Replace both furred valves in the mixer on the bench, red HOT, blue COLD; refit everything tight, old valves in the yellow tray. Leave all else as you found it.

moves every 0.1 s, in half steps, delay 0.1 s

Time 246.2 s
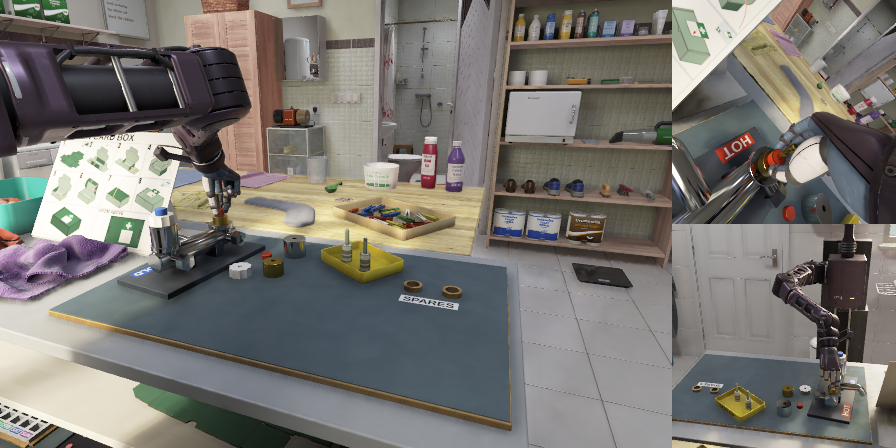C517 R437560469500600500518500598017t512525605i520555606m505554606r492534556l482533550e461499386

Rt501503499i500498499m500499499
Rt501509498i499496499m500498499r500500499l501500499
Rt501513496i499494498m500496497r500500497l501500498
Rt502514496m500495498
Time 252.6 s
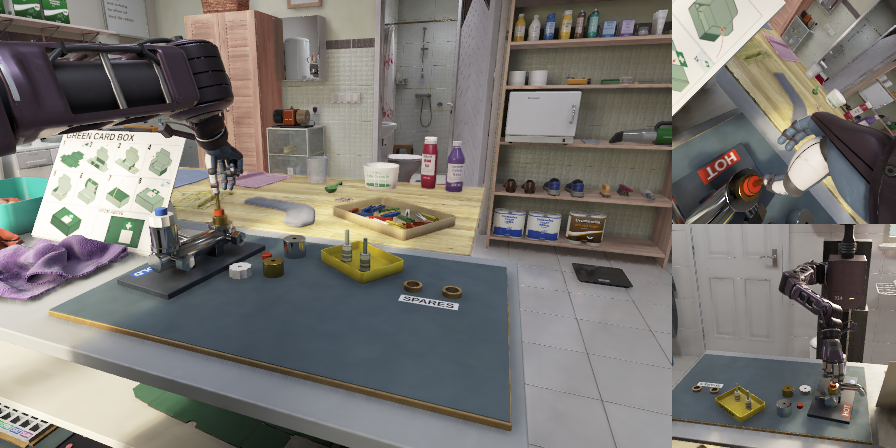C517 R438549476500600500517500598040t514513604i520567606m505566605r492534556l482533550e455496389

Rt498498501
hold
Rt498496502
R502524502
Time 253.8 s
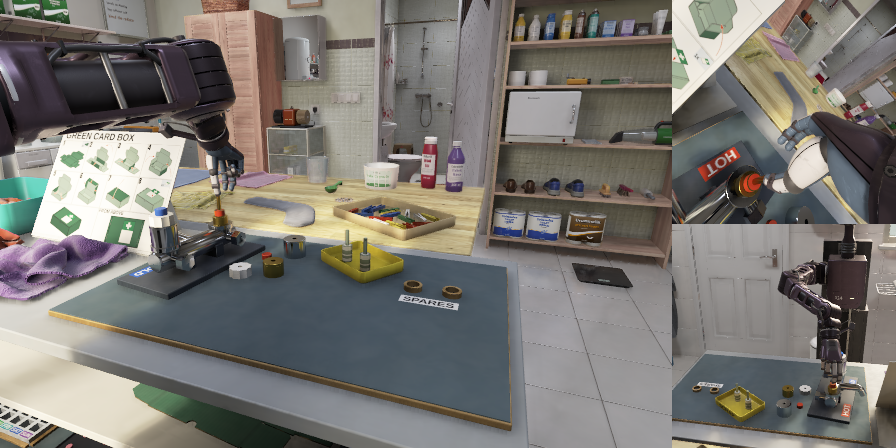C517 R439549475500600499517501598040t513514605i520567606m505566605r492534556l482532550e456496389

Rt498494500
hold
R502516500t498493501
R500500500
R499494492502500500500t499502501i500495500m500496501
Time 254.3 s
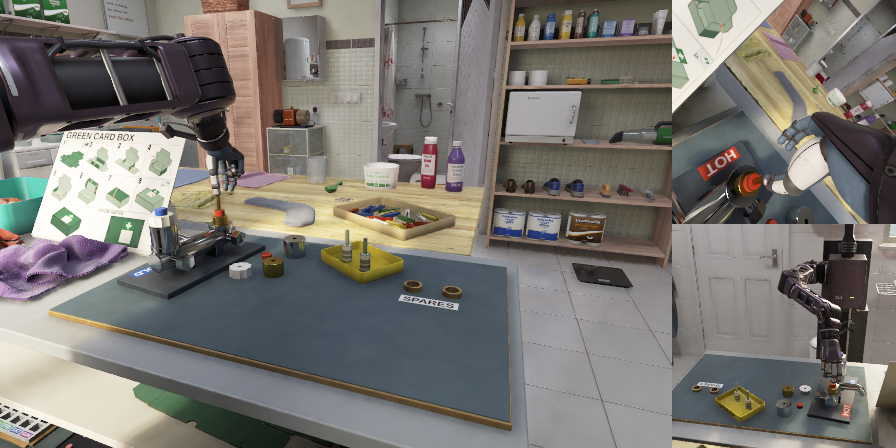C517 R439549475500600499517501598042t513512605i520567606m505566605r492534556l482532550e456495389

R494492477t499504500
R489502465i500495500m500495500
R487520466t500502499i500498499m500498499
R490538478t500507499i500496499m500496499r500500499l500500499e511510494
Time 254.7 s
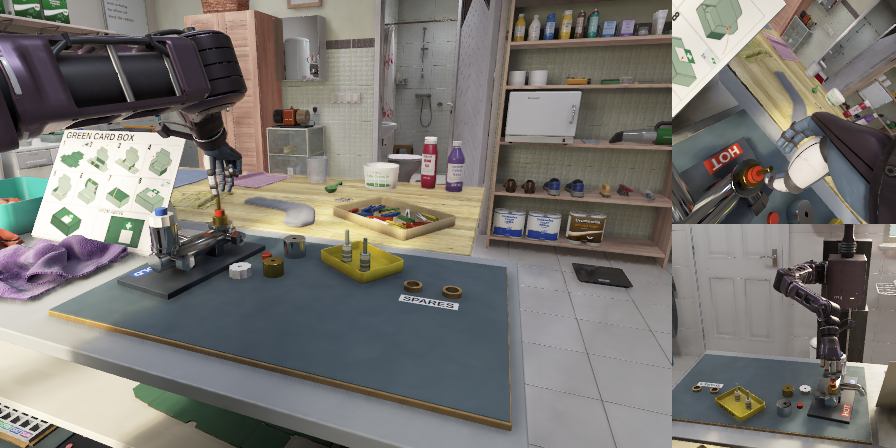C517 R438549471500600500517500598033t513516605i520562606m505562605r492534556l482532550e460494386

R494548489t500502500i500499500m501499500r500500499l500501500e502514500
R497546496t500503500i500498500m500498500e498518502
R498538498t500502500i500497500m500496500r500500501l500500501
R498526498t500504500i500496500
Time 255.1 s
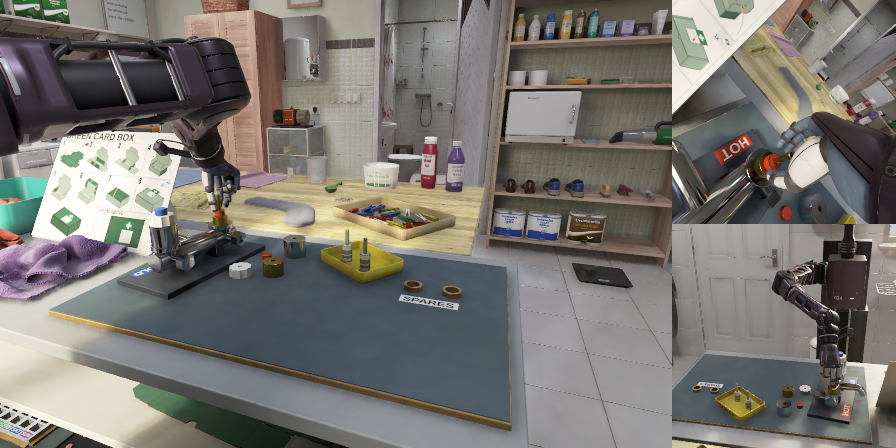C517 R437558469500600500517500598027t513519604i520559605m505559605r492534555l482533550e461496386

Ri500496500m500496500
Rt500503500i500496500m500496500
Rt500503500i500496500m500496500
Rt500503500i500496500m500496500
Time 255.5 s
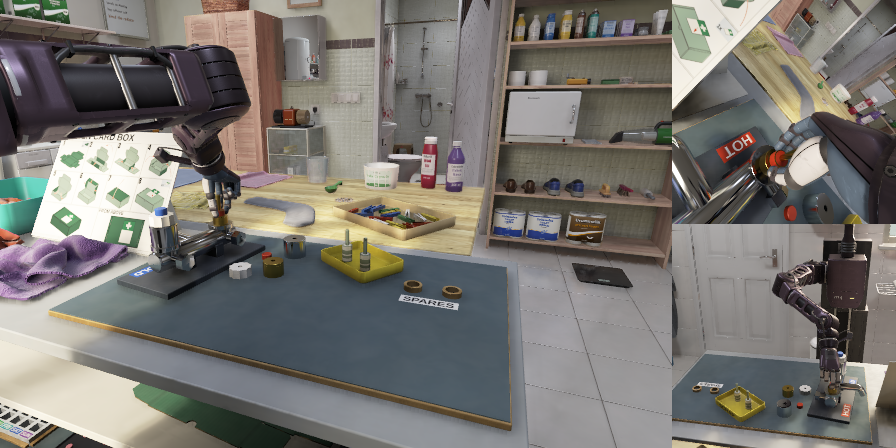C517 R437560469500600500517500598018t513523604i520554605m505554605r492534556l482533550e461498386

Rt500499500i500496500m501500500
Rt500502500i499500500m500499500r500500499
Rt500508498i499498499m500497498r500500498l500500498
Rt501511497i499497499m500495498r500500497
Rt501507498i500497499m500497499l501500498
Rt500506499r500500498l501500498
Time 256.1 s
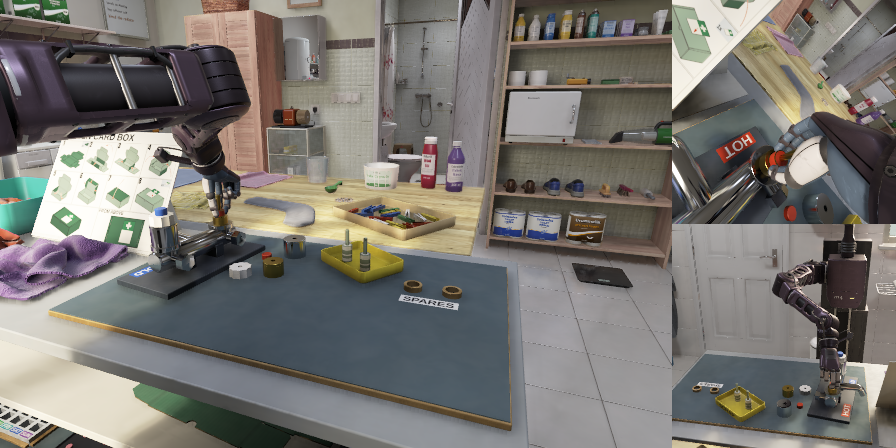C517 R437560469500600500517500598015t513525604i520553605m505553605r492534553l482533548e461498386

Rt500504499r500500498
Ri500498499r500500498l500500498
R498496498r500501498l500501499
R498494498
R498492498t500504499i499499500m500498499r500501500
hold
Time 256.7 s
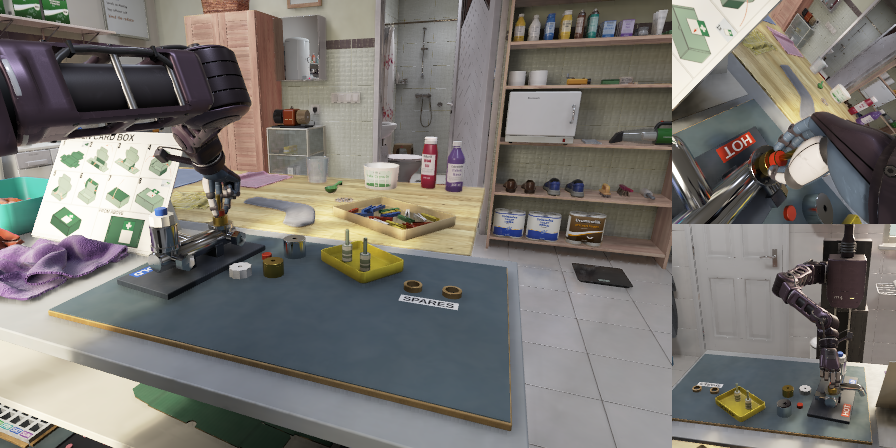C517 R437560469500600500517500598016t513524604i520553605m505553605r492534551l482534546e461498386

hold
Rt500503500
Rr500500501l500500501
hold
R498496498t500502500i500499500m500499500
R498494498t500500499i500501500m500501500r500500499l500500499
Rt500498500i500502500m500502500
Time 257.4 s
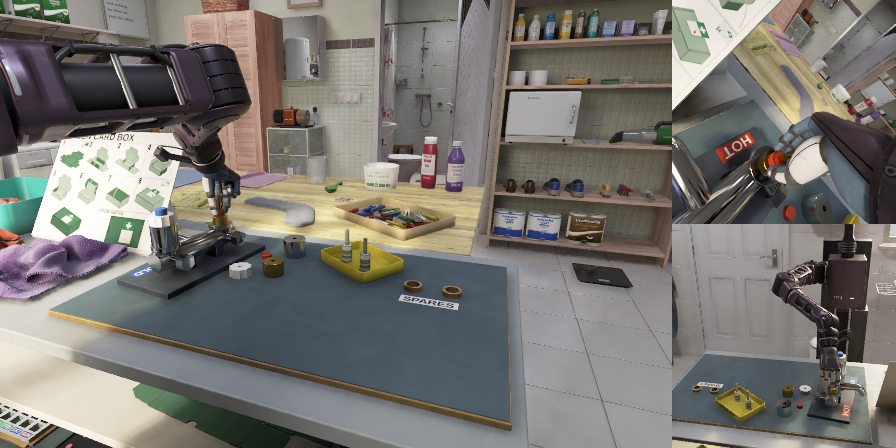C517 R437560469500600500517500598017t513523605i520553605m505553605r492535552l482534547e461498386

Rt500496500i500504500m500504500
R498490498t500494500i500507500m500507500r500500501l500500501
R498476498t500496500
R498456498t500492500i500510500m500510500r500499503
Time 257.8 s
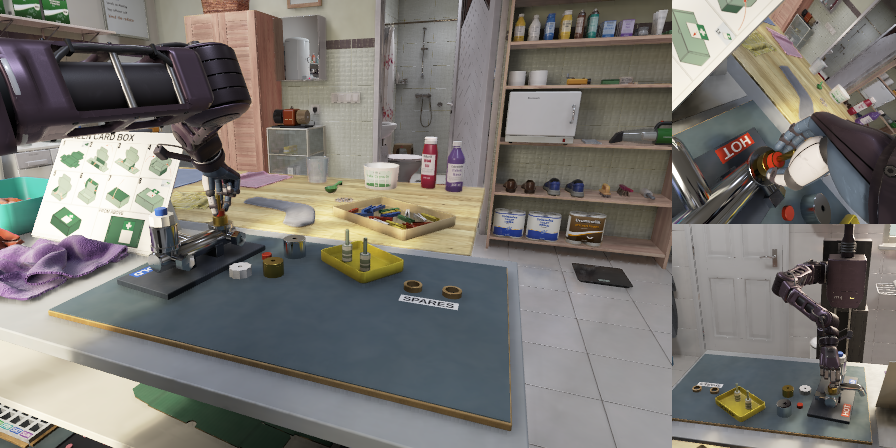C517 R437559469500600500517500598025t513520605i520557605m505557605r492534551l482534546e461497386

R498440498t500490500i500511500m500511500l500500501
R506442491500502500500l500500501
R520458478500504500500r500500502l500499503
R542488462500508500500
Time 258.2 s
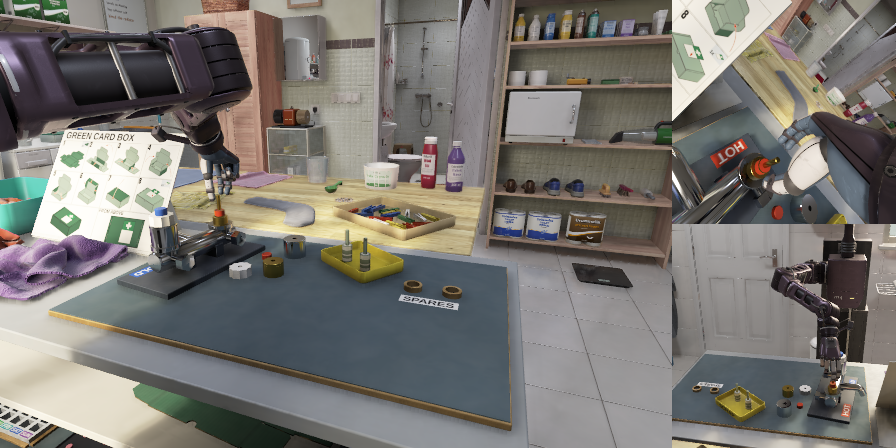C517 R438548468500600500518500598048t513509605i520570605m505570605r492534554l482534548e463492383

R559522446500514500500e549496458
R570548438500518500500
R573564433500518500500
R571572436498518498500
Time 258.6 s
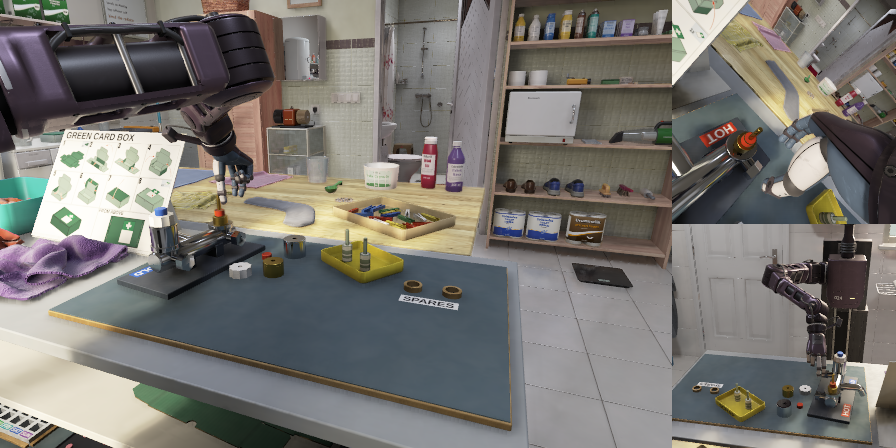C517 R448551460500600501526499597050t513508605i520571605m505571605r492534555l482533550e471491377

R569576436498520498500
R564574441500518500500
R559568446500516500500e533532457
R545552457500512500500e523524469
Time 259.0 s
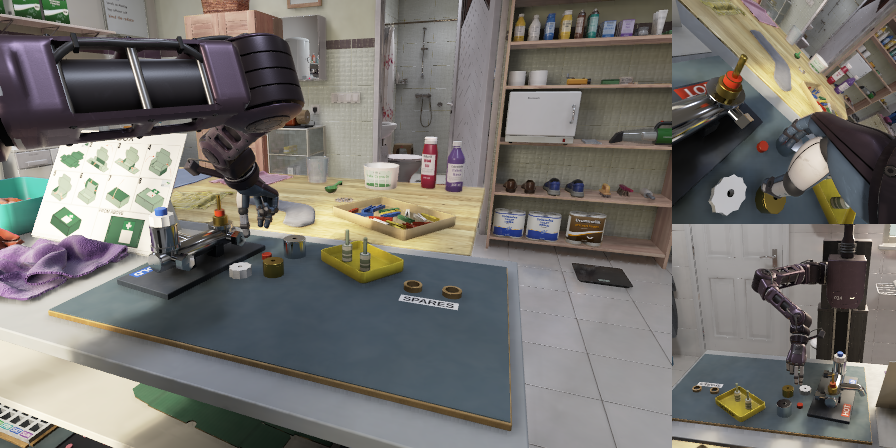C517 R462566448500600500537500593050t513508605i520571605m505571605r492534555l482533550e480499367

R533536469e516514477
R517520483e510508486
R507508493
hold
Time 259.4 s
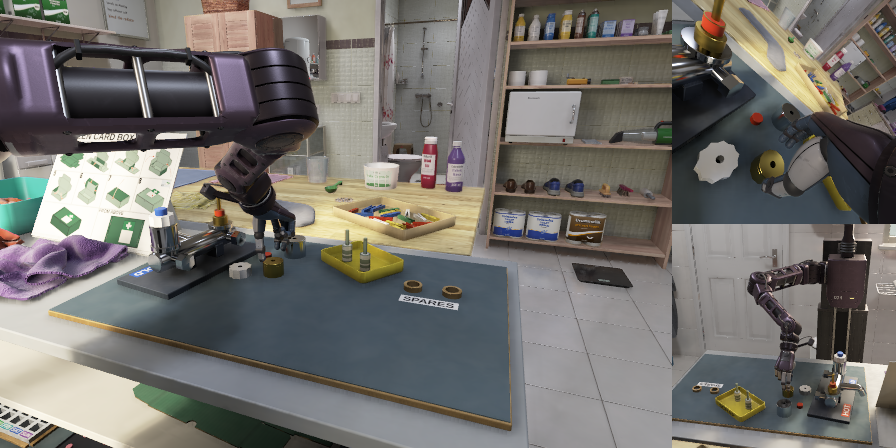C517 R469574441500600500542500591050t513508605i520571605m505571605r492534555l482533550e483502362

R498498498
hold
R498500498
R498510498
R498524500t500505500i500495500m500495500
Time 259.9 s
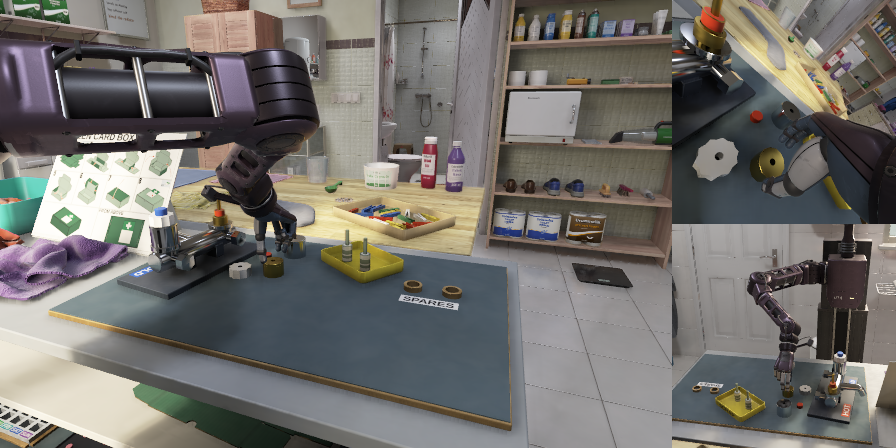C517 R470574441500600500542500591050t513508605i520571605m505571605r492534555l482533550e483502362

R498532500
R498532500i500495500m500495500
R498520498t500504500i500495500m500495500
Rt500504500i500495500m500495500
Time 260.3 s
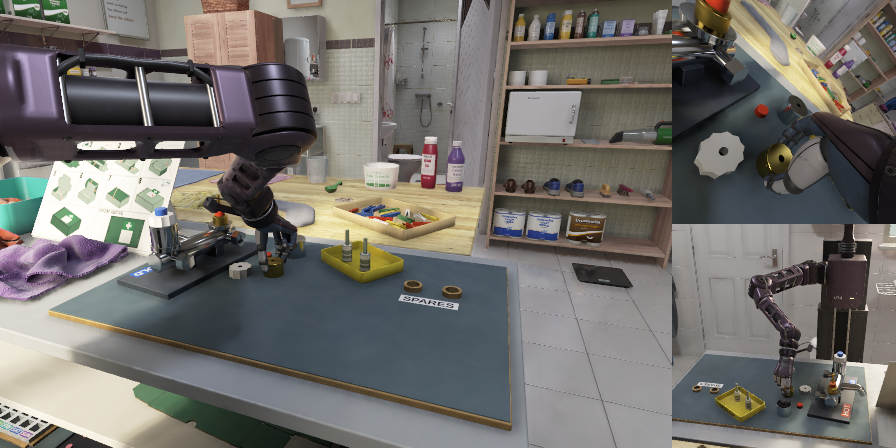C517 R470581441500600500542500591039t513513605i520565605m505565605r492534555l482533550e482506363

R498500498t500504500i500495500m500495500
Rt500503499i500499499m500498499
Rt501511498i500496499m500496498r500500498l501500498
Rt501518496i499493498m500493497
Rt501518496i499492499m500492498r500500497
